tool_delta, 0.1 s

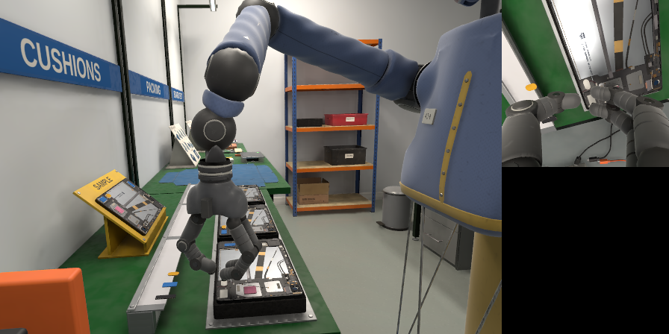R -66 298 541, -1 100 -1, 96 0 -29, 14, tips 0 -19 159, 15 17 160, -15 18 161. Base. Camera 1163, -1 18 98, 100 3 0

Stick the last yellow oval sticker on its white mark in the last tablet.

R501480498499500456499i500500500m500500500 B500500500
